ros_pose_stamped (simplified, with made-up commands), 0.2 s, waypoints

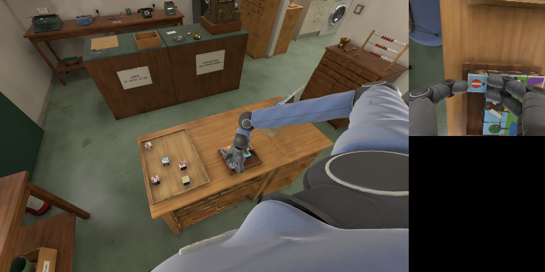R 495 -445 57, 3 0 -100, 99 -11 3, 32, tips 0 -27 159, 15 27 160, -15 27 160. Base. Head -28 50. Camera 123 -46 959, 56 -30 -77, -47 -88 0
pose: {position: {x: 0.4954, y: -0.4448, z: 0.0574}, orientation: {x: 0.747, y: 0.665, z: 0.010, w: 0.009}}
gripper: {position: 0.0321}
thumb: {thumb_x: 0.0000, thumb_y: -0.0273, thumb_z: 0.1587}
index: {index_x: 0.0152, index_y: 0.0272, index_z: 0.1599}
middle: {middle_x: -0.0152, middle_y: 0.0274, middle_z: 0.1598}
base: {forward: 0.0000, left: 0.0000, turn_left: 0.000}
head: {pan: -0.488, tilt: 0.874}

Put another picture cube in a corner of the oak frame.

pose: {position: {x: 0.4955, y: -0.4449, z: 0.0571}, orientation: {x: 0.747, y: 0.665, z: 0.009, w: 0.009}}
gripper: {position: 0.0382}
thumb: {thumb_x: 0.0000, thumb_y: -0.0314, thumb_z: 0.1587}
index: {index_x: 0.0152, index_y: 0.0312, index_z: 0.1599}
middle: {middle_x: -0.0152, middle_y: 0.0314, middle_z: 0.1598}
head: {pan: -0.487, tilt: 0.874}
